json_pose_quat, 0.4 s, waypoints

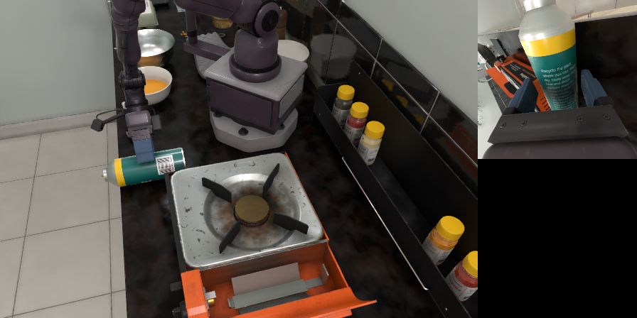R 294 -128 962, 49 49 -72, -51 -51 -69, 76. Camera 730 381 1603, -60 -35 -71, -51 86 0
{"arm": {"position": [0.294, -0.128, 0.962], "rotation": [0.347, -0.856, 0.357, -0.142], "gripper": 0.076}}

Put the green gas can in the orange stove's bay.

{"arm": {"position": [0.298, -0.124, 0.956]}}
